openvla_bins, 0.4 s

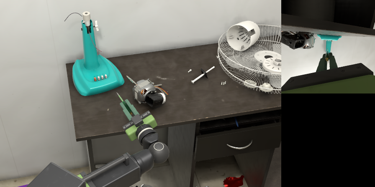R -56 43 1750, -46 -62 64, -85 52 -10, 11. Camera 1314, -1 -73 -68

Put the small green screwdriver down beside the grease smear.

107 128 131 110 106 156 0
